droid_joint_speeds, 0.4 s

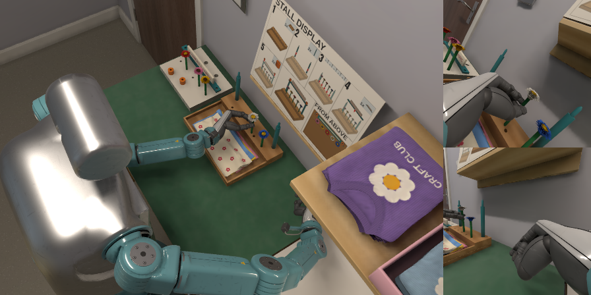R joints 76 35 -121 51 44 40 85, 611 -190 77, 8 74 -67, 90 24 37, 0, tips 21 44 80, 18 47 124, 6 44 75. L joints 16 -1 -22 83 -66 -30 153, 620 111 122, 84 -51 -19, -52 -85 -2, 3, tips 16 -37 125, 22 -55 126, 4 -56 125. Torso joints 314. Base. Camera 64 -550 1399, 28 42 -86, 85 -53 2

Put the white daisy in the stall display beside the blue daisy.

[0.00, 0.00, 0.00, 0.00, 0.00, 0.00, 0.00, 1.00, 0.000, 0.000, 0.000, 0.000, 0.000, 0.000, 0.000, 0.000, 0.000, 0.09, 0.00, -0.07, -0.14, -0.06, -0.02, 0.11, 1.00, 0.000, 0.000, 0.000, 0.000, 0.000, 0.000, 0.000, 0.000, 0.000, -0.001, 0.000, 0.000, 0.000]
